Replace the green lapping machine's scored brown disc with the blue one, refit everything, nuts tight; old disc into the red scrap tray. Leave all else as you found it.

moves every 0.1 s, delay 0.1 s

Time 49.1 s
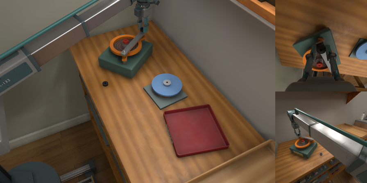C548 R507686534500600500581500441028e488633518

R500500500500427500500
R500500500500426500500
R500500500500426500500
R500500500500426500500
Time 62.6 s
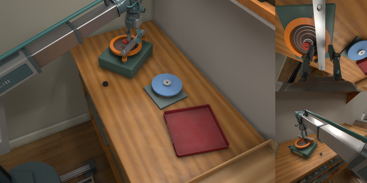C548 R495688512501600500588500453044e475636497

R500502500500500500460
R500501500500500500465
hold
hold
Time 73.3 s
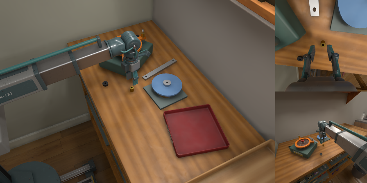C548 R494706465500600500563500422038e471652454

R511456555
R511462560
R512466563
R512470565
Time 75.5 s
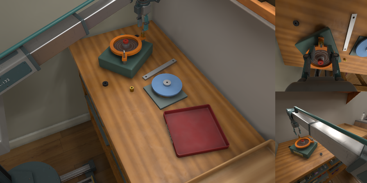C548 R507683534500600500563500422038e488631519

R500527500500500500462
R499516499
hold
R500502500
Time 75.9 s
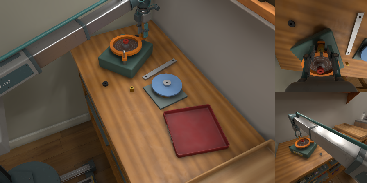C548 R507694534500600500563500422036e488641518

hold
hold
hold
hold
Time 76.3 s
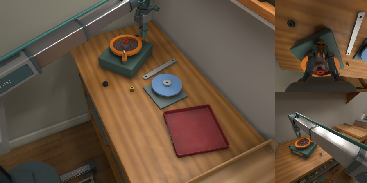C548 R507695534500600500563500422018e488641518

R500495500
R500489500
R500480500
R500473500
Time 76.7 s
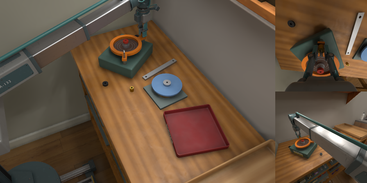C548 R507693534500600500563500422018e488640518

R500469500
R498469500
R488472502
R474478503
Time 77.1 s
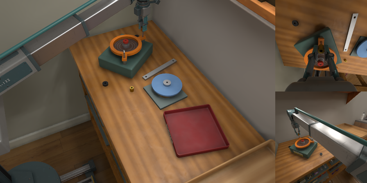C548 R507683534500600500563500422018e488631519

R455491506
R440503507
R431515508
R429523508
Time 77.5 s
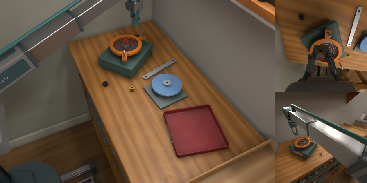C548 R494679536500600500563500422018e476627520

R430530508
R432534508
R434538508
R437542507
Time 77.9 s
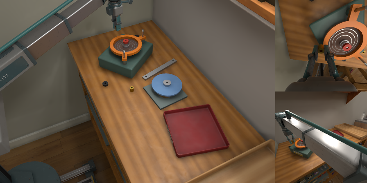C548 R469688539500600500563500422018e452636521

R441547507
R446552506
R457554505
R469554503
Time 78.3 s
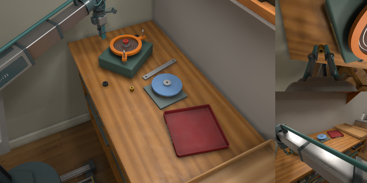C548 R447705542500600500563500422018e432650522

R482545502
R493534501
R498520501
R500512500
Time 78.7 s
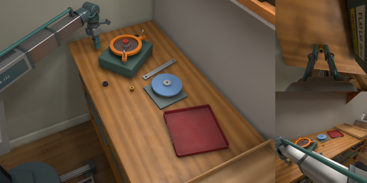C548 R439721543500600500563500422018e425665522

hold
hold
R500502500500500500514
hold
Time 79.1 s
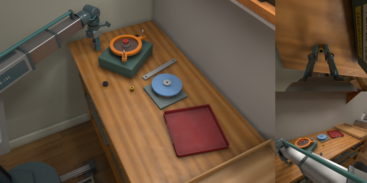C548 R439724543500600500563500422018e425667522

hold
R500501500
hold
hold
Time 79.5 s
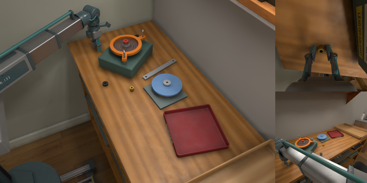C548 R439725543500600500563500422032e425668522

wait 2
R500487500
R501473500500500500524
R505454497500499500500
R512444493500498500500
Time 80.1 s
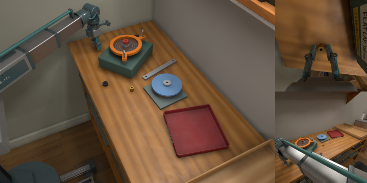C548 R439721543500600500563500422032e425664522

R524441487500495500500
R534444482500493500500
R544451476499491500500
R551458473499491500500
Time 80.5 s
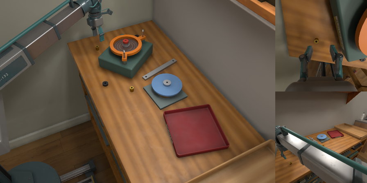C548 R446701539500600500567500425056e431647519

R556465470499490500500
R559472469500490500500
R561478467500490500500
R562484466500490500500
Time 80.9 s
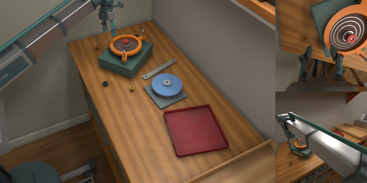C548 R465687529500600500575500434056e448635511

R563491466500490500500
R562498466500491499500
R557508469500491499500
R549517473499491499500
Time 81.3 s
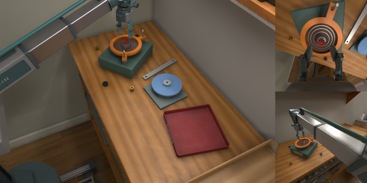C548 R490683515500600500583500445056e473632499

R534522482499493500500
R519522490500495500500
R508517496
R502511499
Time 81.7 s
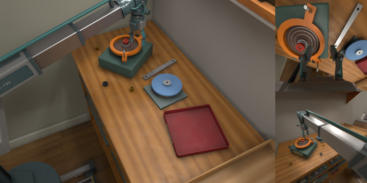C548 R501690509499600500587500451056e481637495

hold
hold
hold
hold
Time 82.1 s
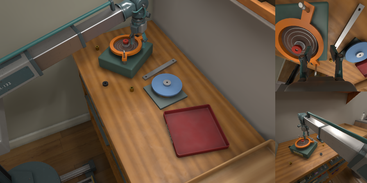C548 R501692509500600500588500452056e481639494

hold
R500511500
R500520500
R500520500
R500512500500500500460
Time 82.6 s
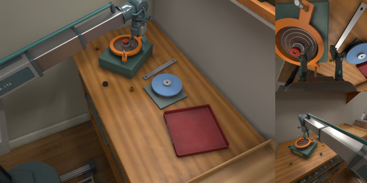C548 R501697509500600500588500452056e481642494

R499504500500500499460
R499502500500500500460
R500501500500500500460
R500501500500500500460
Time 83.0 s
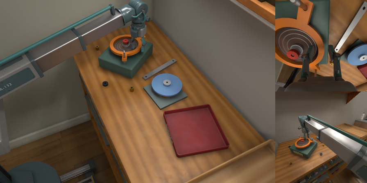C548 R501699509500600500588500452033e481645494

R500500500500500500467
R500500500
hold
hold
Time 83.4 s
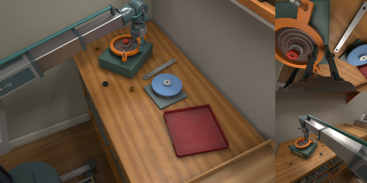C548 R501699509500600500588500452020e481645494

hold
R500492500
R500484500
R500473500
